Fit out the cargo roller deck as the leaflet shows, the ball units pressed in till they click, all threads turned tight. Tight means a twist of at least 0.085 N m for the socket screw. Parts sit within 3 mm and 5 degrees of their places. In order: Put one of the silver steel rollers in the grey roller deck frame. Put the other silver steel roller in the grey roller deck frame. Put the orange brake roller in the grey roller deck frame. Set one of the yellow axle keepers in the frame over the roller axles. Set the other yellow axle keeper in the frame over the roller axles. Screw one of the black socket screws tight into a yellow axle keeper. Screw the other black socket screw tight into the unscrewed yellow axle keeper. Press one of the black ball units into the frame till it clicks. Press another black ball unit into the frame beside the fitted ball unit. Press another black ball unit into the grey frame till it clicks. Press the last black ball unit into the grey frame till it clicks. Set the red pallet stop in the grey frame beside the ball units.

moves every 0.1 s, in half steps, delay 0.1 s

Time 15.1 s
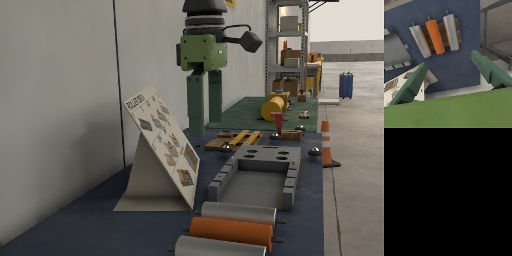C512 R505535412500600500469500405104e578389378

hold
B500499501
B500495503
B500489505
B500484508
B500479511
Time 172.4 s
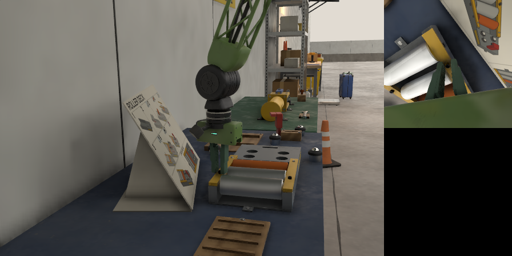C512 R515587495500600500412500547016e564423464

R500500500500420500500
R500500500500420500500
R500500500500420500500
R500500500500420500500
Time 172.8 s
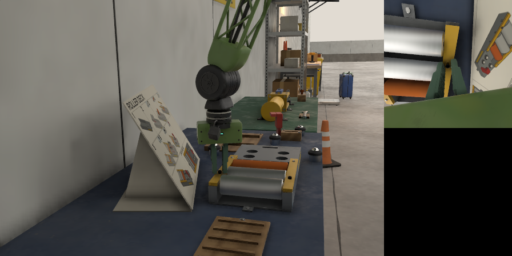C512 R515587495500600500402500480016e564423464

R500500500500420500500
R500500500500420500500
R500500500500420500500
R500500500500420500500
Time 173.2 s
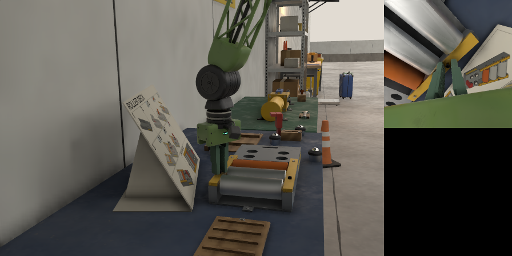C512 R515587495500600500426500432016e564423464

R500500500500420500500
R500500500500420500500
R500500500500420500500
R500500500500420500500
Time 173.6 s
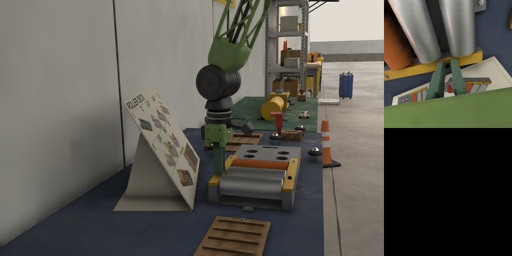C512 R515587495500600500479500402016e564423464

R500500500500420500500
R500500500500420500500
R500500500500420500500
R500500500500420500500
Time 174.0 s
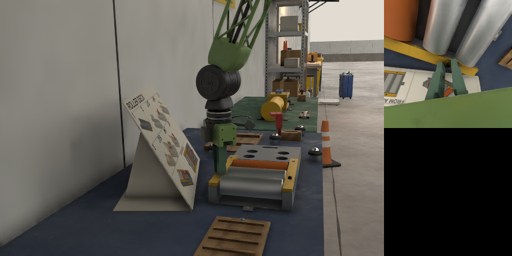C512 R515587495500600500539500408016e564423464

R500500500500420500500
R500500500500420500500
R500500500500420500500
R500500500500420500500
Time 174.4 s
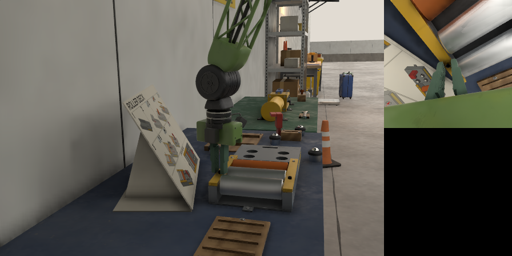C512 R515587495500600500589500454016e564424464

R500500500500420500500
R500500500500420500500
R500500500500420500500
R500500500500420500500
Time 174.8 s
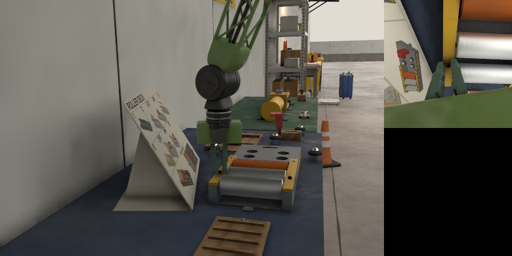C512 R515587495500600500599500514016e564424464

R500500500500420500500
R500500500500420500500
R500500500500444500500
R500500500500478500500
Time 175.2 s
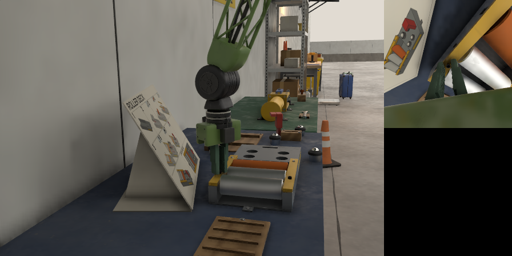C512 R515587495500600500578500563016e564424464

hold
R500500500500500500492
hold
hold
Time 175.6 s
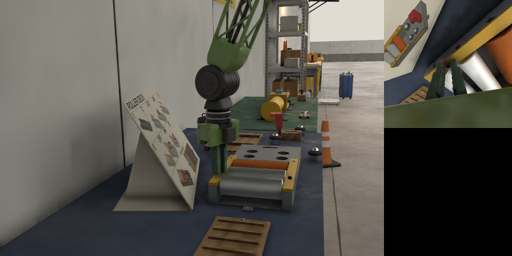C512 R515587495500600500571500570012e564424464

hold
hold
R499498499500524500497
R499498499500558500500
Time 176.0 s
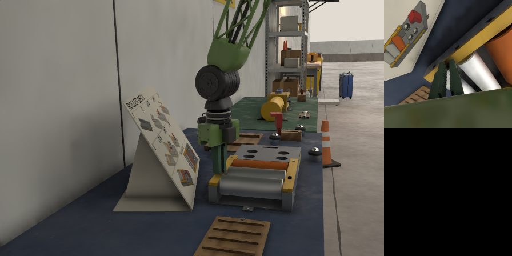C512 R515587495501600500576500565009e564424464

R499498499501578501500
R499498499501582501500
R499498499500582500500
R499498499499582501500
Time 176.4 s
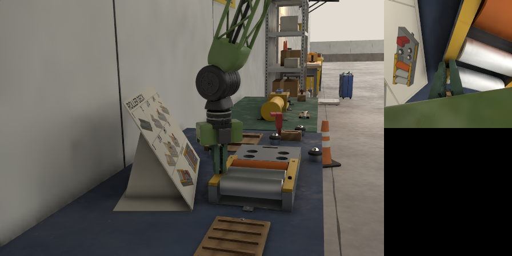C512 R515587495500600500598500519009e564424464

R499498499499582501500
R499498499500580500500
R499498499500580500500
R499498499500582500500
